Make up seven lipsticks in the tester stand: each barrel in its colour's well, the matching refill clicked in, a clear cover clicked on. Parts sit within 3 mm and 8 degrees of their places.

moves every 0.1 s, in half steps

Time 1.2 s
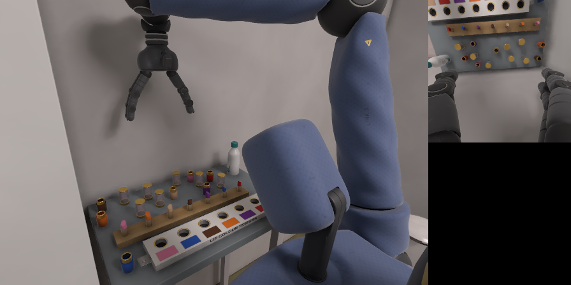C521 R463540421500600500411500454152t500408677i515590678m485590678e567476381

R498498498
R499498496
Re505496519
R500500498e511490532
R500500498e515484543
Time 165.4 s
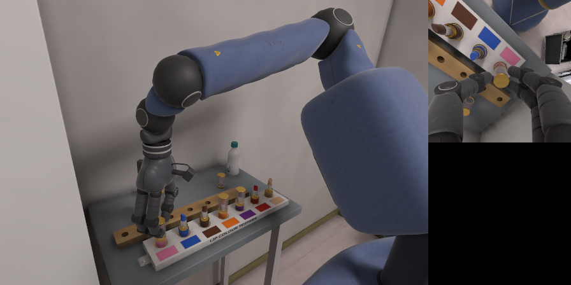C521 R471595364497600498469497405032t500472676i515526678m485526678e572487413

Ri500506500m500506500
hold
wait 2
R498488498t500502500i500499500
R498478498t500506498i500495499m500496499
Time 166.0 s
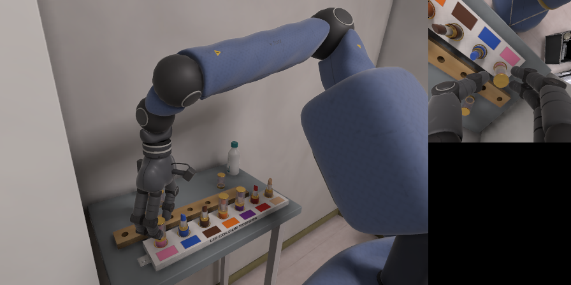C521 R471594364497600498469497405039t500469677i515530678m485530678e572487413

R499470496t500502500i500498500m500499500
R498464500t500506498i500495499m500495499
R487462514t500498501i500500501m500500501
R474466534e499486482
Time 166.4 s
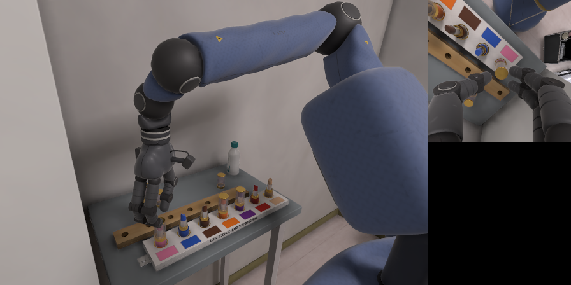C521 R470586366497600498469497405030t500474675i515526678m485527677e574484410

R458488554500498498500e484494487
R447510568502498498500i500501500e466506496
R442526575502500498500e457516503
R444532574e457520505
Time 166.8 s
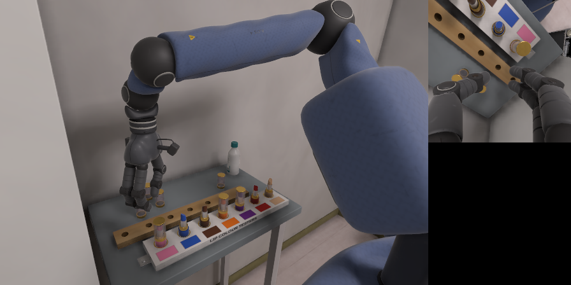C521 R459587381499600498470498405035t500471677i515528678m485528678e568485408

R452532565504500499500
R460528556
R469520539
R481512525
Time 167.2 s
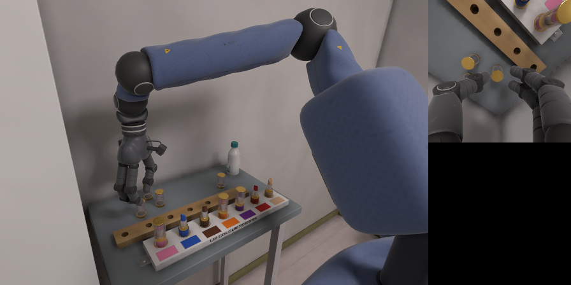C521 R451594394500600499470499405035t500471677i515528678m485528678e560488409

R490506508502500500500
hold
hold
R500498498
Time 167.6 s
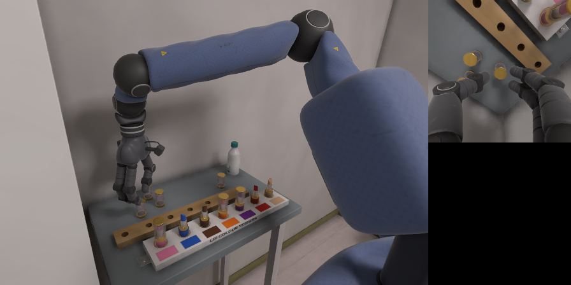C521 R449595395500600500470499405035t500471677i515528678m485528678e559489409

R500500498
R498508498
R498518498
R500526500
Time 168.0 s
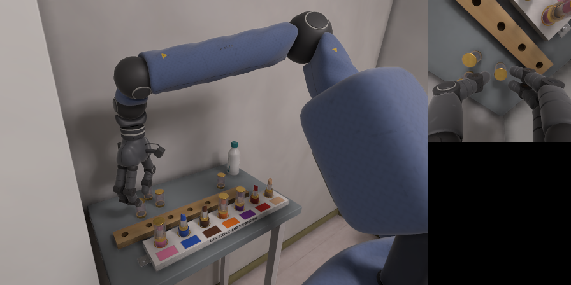C521 R449597395500600500470500405035t500471677i515528678m485528678e558490410

R500528498t500504500i500495500m500496500
R499522496t500505500m500495500
R499514496t500505500i500495500m500495500
R500506498t500505500i500494500m500495500
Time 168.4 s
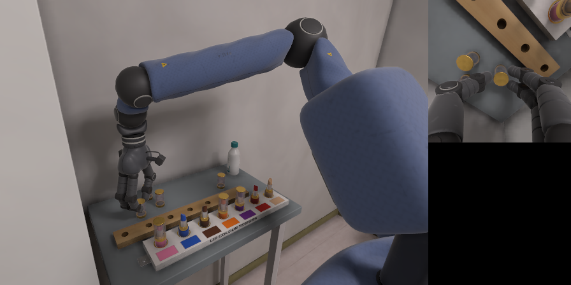C521 R449602395500600500470500405026t500475677i515524678m485524678e557493413

Rt500505500i500495500m500495500
R498498498t500505500i500495500m500495500
Rt500499500i500499500m500495500
Rt500505498i500495498m500496498
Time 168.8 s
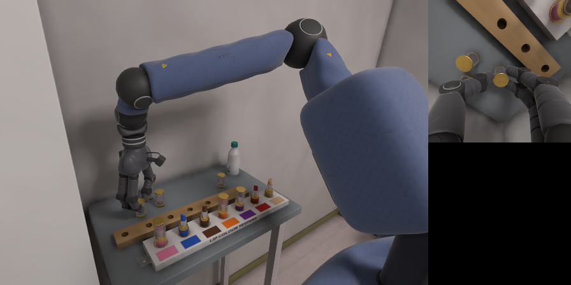C521 R450602395500600500470500405020t500478677i515520679m485521678e557493413

Rt500516493i500487495m500489495
Rt500526488i500481492m500483492
Rt500521492i500485495m500486495
Rt500519492
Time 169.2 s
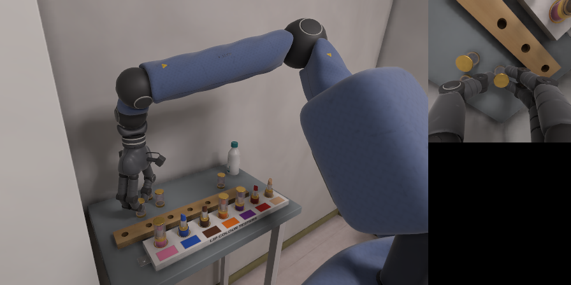C521 R450602395500600500470500405016t500480676i515518678m485519677e557493413

R500492498i500485495e499492492
R500484498i500485494m500485494e500490490
R499478496i500484494
R501474496
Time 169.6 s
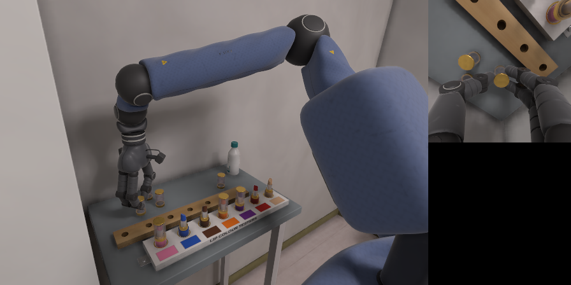C521 R450600395500600500470500405016t500481676i515519678m485520678e558491411

R512470492500498500500t500520492m500484494
R525468482500494498500t500520491i500483493
R544462469498490498500t500521491m500483493
R560458460498488500500i500482493m500482493
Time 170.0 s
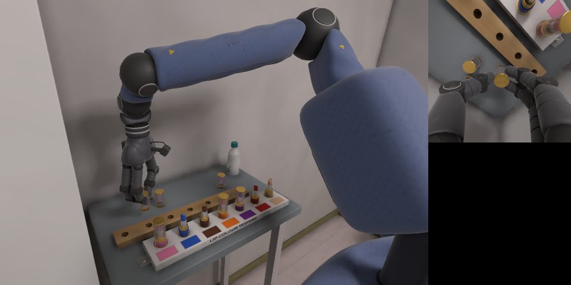C521 R455593391500600499474499403016t500481676i515518678m485519678e564487410

R568456457498486500500t500523490i500481493m500481493e566472495
R569454455496486497500t500525488i500479491m500479491e565472491
R569456453496488497500t500526488e562478493
R567460453496488497500e562482495
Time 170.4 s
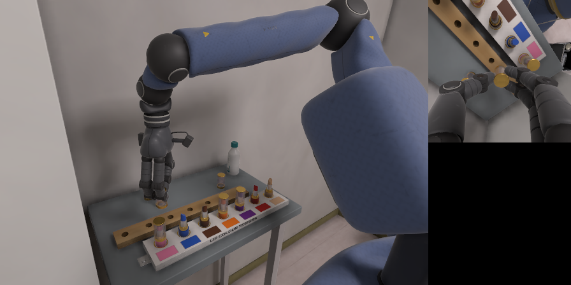C521 R469584383500600498483498402015t500481676i515518678m485519677e579481408

R562470458496486497500
R553484463496486497500
R539496474496490497500
R523502484498492498500
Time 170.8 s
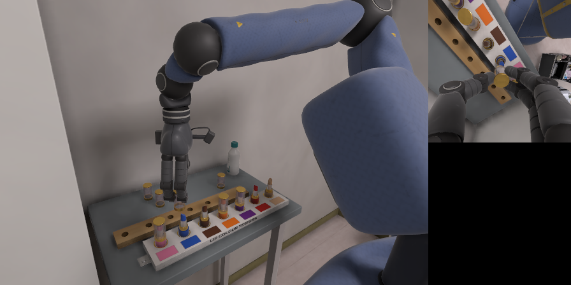C521 R483579374501600496493496400015t500481676i515518678m485519677e589479408

R510504490
hold
hold
hold
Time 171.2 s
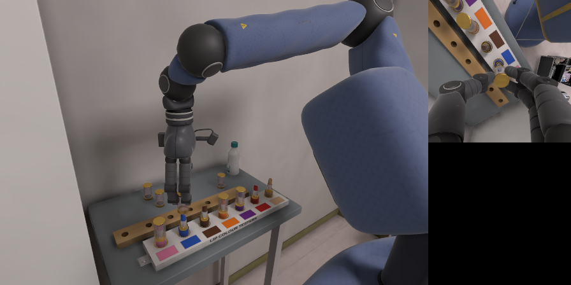C521 R484580373502600496495496400015t500481676i515518678m485519677e590479408

R498500498500500502500
R500502500
R502506500500500502500
R500508498500500502500
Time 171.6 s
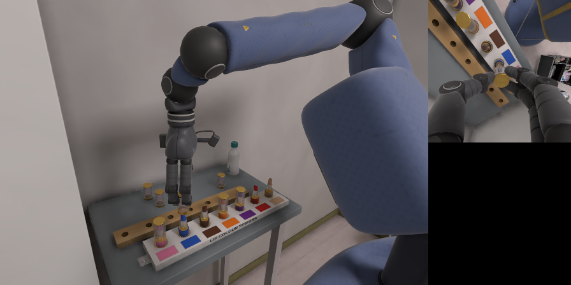C521 R484581373500600496495496400015t500481676i515518678m485519677e591480410

R498508498
R498508498
R499510496
R499510496
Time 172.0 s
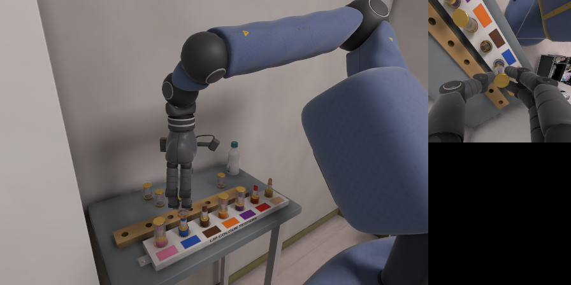C521 R484584373500600496495496400015t500481676i515518678m485519677e590482411

R500510498
R500508498
R498508498e502502502
R498510498
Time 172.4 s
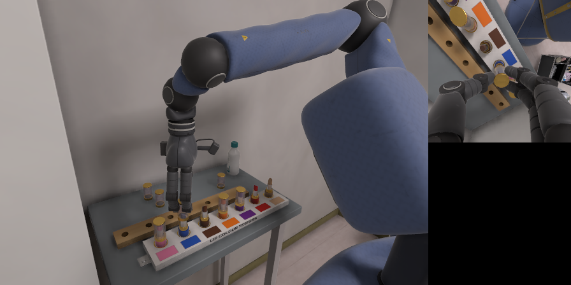C521 R484586373500600496495496400015t500481676i515518678m485519677e590482412

R498510498
R498510498
R500508498
R500508498
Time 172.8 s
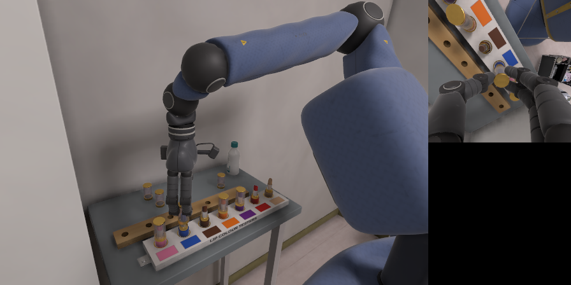C521 R484588373500600496495496400015t500481676i515518678m485519677e589483413

R498510498
R499510496
R501510496
R500508498
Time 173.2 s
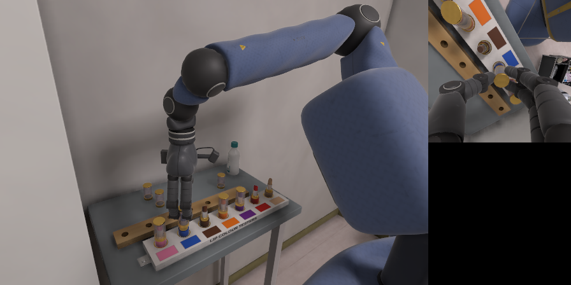C521 R484591373500600495495495400015t500481676i515518678m485519677e588485414

R498508498
R498510498
R500510498
R500510498
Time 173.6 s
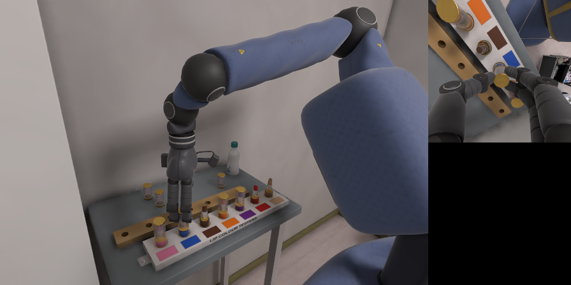C521 R484594373500600496495496400015t500481676i515518678m485519677e587486415

R498508498
R498510498
R498514498
R500516498
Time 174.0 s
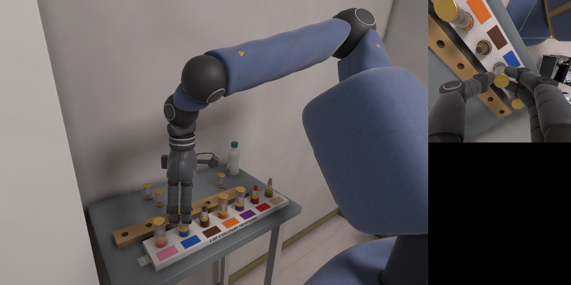C521 R484595373500600496495496400015t500481675i515518677m485519677e587486416

R500516498
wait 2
R498506498
R498500498t500520491i500484494m500484494
R501500496t500507497i500494498m500494498
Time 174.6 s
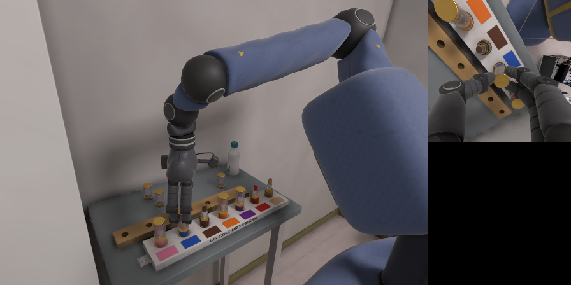C521 R484594373500600496495496400015t500481675i515518677m485519677e587487416

R501500496t500499500i500501500m500501500
Rt500498500i500502500m500502500
Rt500497500i500503500m500503500
Rt500496500i500503500m500504500
Rt500491500i500510500m500509500
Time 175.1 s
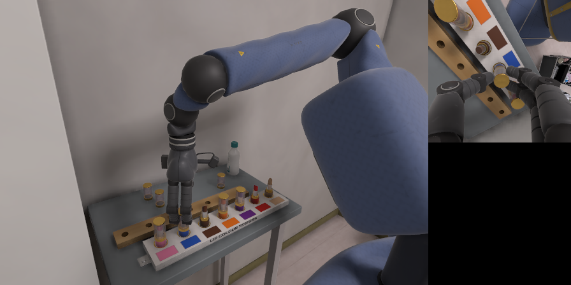C521 R484594373500600496495496400022t500477675i515521678m485522677e587487416

Rt500492501i500511501m500511501
R498498498t500494501i500508501m500506501
Ri500503500
Rm500499500
Rt500499500i500499500
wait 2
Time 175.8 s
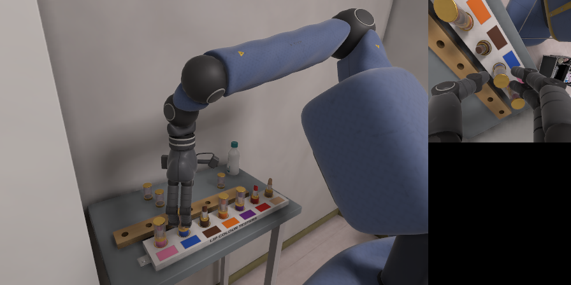C521 R484594373500600496495496400039t500469676i515530678m485531678e587487416

R498490498t500502500i500499500m500499500e507492493
R498480498t500506499i500496499m500495499e510488490
R501468496t500502500i500498500m500498500
R498464502t500506499i500494499m500495499
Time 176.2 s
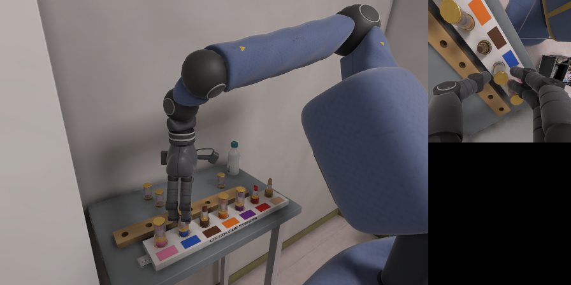C521 R484591373500600495495495400033t500472676i515528678m485528678e589484414

R484468522502502500500t500498500i500500501m500500501
R468478541i500501500
R453496561502504498500t500497501e472500495
R444510577504506499500m500501500e460504497
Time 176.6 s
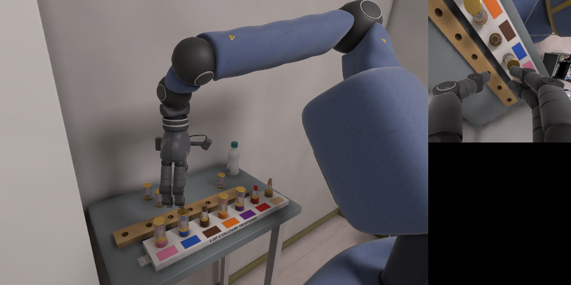C521 R480586380499600496494496400034t500471676i515527678m485528678e586483412

R439520581504506501500e455512502
R441526579504506501500
R446526574506506501500
R454524563506506501500
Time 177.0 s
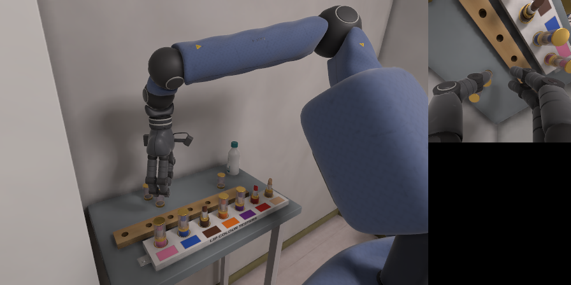C521 R467591399500600497489497401035t500471677i515528678m485528678e575486413

R466518545506504501500
R479510527
R490502510
R496500501
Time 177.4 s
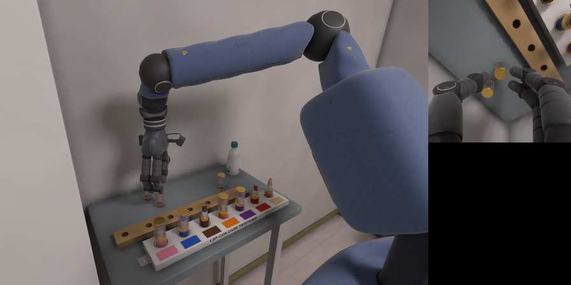C521 R461594408500600500487500401035t500471677i515528678m485528678e571488414

R498500498502502500500e500498498
hold
hold
R498508498
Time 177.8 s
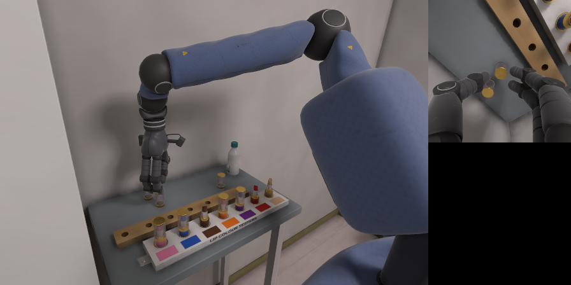C521 R461595408500600500486500401035t500471677i515528678m485528678e570488413

R498518498
R498526498
R500528498t500505500i500496500m500495500
R500522498i500495500
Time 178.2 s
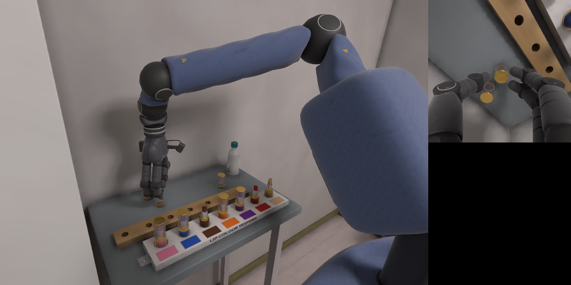C521 R461600409500600501486501401034t500471677i515528678m485528678e569491416

R499512496t500505500m500495500
R499504496t500505500i500495500m500494500
Rt500505500i500495500m500495500
Rt500505500i500495500m500495500
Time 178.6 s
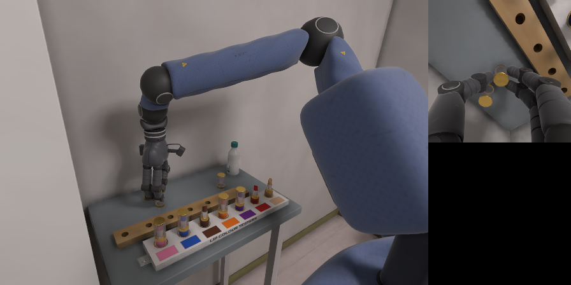C521 R461602408500600501486501401021t500478677i515522678m485521678e569492417

Rt500501500i500495500m500499500
Rt500510496i500493497m500492497
Rt500521491i500485494m500484494
Rt500529485i500479491m500477490
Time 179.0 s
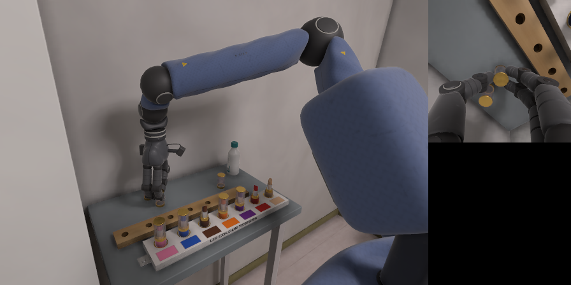C521 R461602409500600500486500401017t500480676i515520678m485519678e569492417

Rt500528486
Ri500479491
R500492498i500478491m500477491
R500484498t500526488
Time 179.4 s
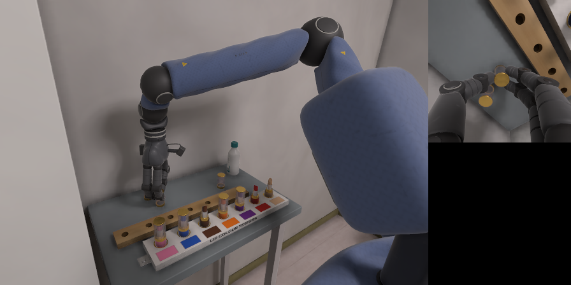C521 R461602409500600501486500401016t500481676i515520678m485519678e569491416

R498474498
R501470496
R515466486e518482489
R530466477498500500500e534480492
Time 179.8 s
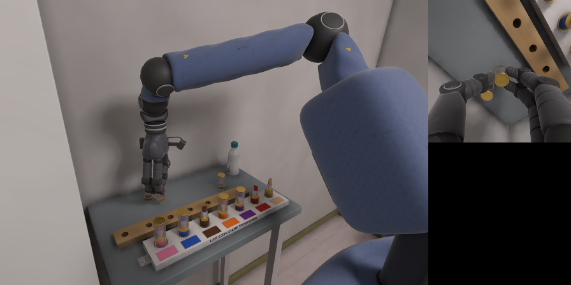C521 R462596408500600501486500401016t500481676i515520678m485519678e572488414

R549462464
R563458454498500500500
R570456449
R572456448496500497500
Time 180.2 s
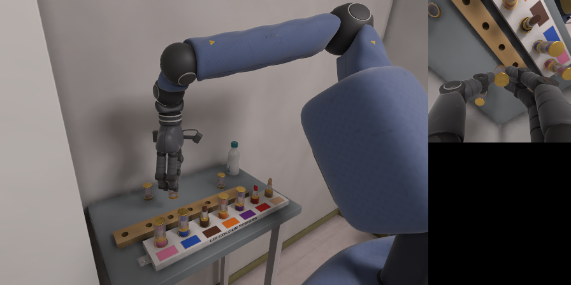C521 R473588400499600500486499401016t500481676i515520678m485519678e585484413

R572460448e568484492
R570464449496498497500e569486490
R566472451494498497500e562492497
R558484457
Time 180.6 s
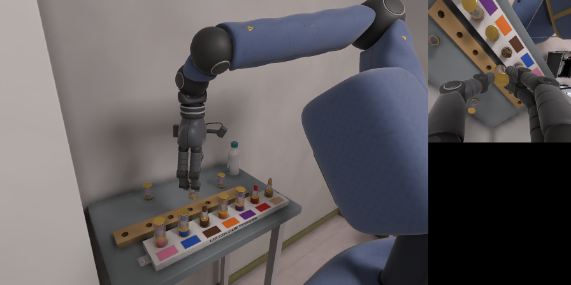C521 R489580389500600498487498401016t500481676i515520678m485519678e601480411

R540496470
R524504480
R510504488
hold
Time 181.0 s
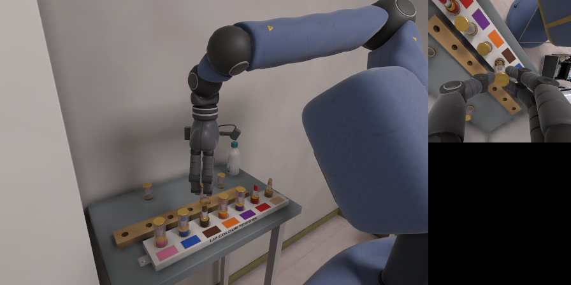C521 R497580383500600496487496401016t500481676i515520678m485519678e605481411

R500498498498500500500
hold
hold
R498502498500500502500
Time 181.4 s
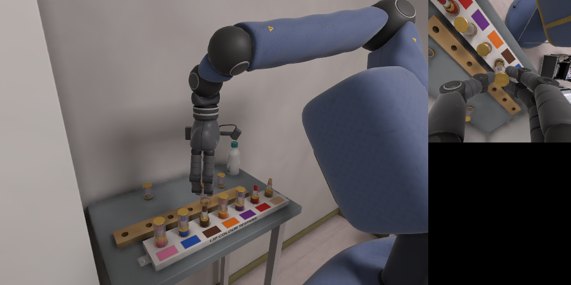C521 R498580383500600495487495401016t500481676i515520678m485519678e606481412

R498506498497500504500
R500508498
R500508498
R498508498
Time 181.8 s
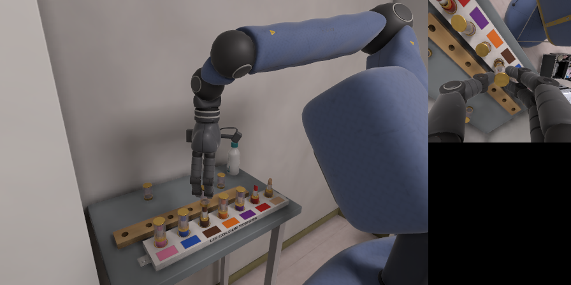C521 R498582383499600494487494401016t500481676i515520678m485519678e607483414

R498508498
R498508498
R498510498
R498510498
